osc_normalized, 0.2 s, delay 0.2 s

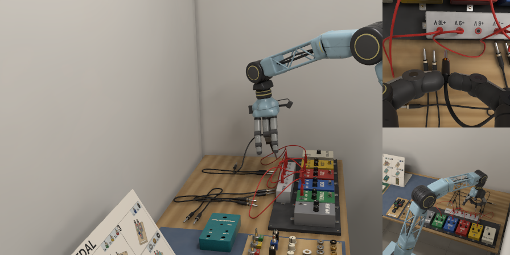R 720 -242 148, -14 1 -99, -12 99 3, 4, tips 0 -15 159, 30 95 176, 0 12 160, -30 96 176. Base. Camera 241 1500 722, 41 -87 -27, -91 -41 -5

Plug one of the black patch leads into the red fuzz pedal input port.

[-0.202, -0.002, 0.075, -0.001, -0.150, -0.044, 1.00, 0.000, 0.000, 0.000, 0.000, 0.000, 0.000, 0.000, 0.000, 0.000, 0.000, 0.000, 0.000, 0.000, 0.000, 0.000]
